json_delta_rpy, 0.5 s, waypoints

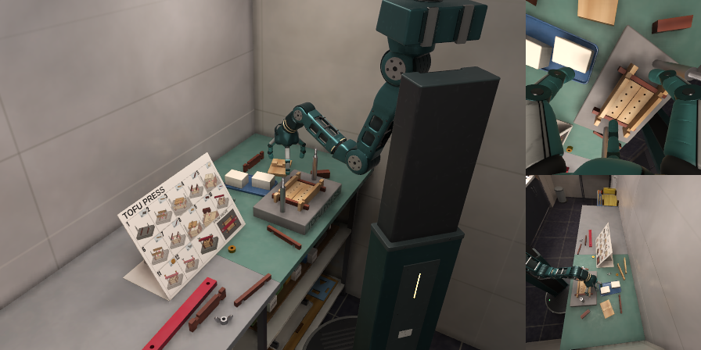R 446 217 154, 10 -7 -99, -70 -71 -3, 120, tips 0 -71 153, 57 33 152, -59 34 153. Base. Camera -968 651 1001, 83 -20 -53, -24 -97 -1

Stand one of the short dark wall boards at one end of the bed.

{"arm": {"position": {"x": 107.8, "y": 24.2, "z": 47.7}, "rotation": {"roll": -3.5, "pitch": -8.2, "yaw": 1.0}, "grip": 0.55, "thumb": {"thumb_x": 0.0, "thumb_y": 15.1, "thumb_z": 0.1}, "index": {"index_x": -20.5, "index_y": -11.8, "index_z": 0.0}, "middle": {"middle_x": 19.2, "middle_y": -11.3, "middle_z": 0.0}}}
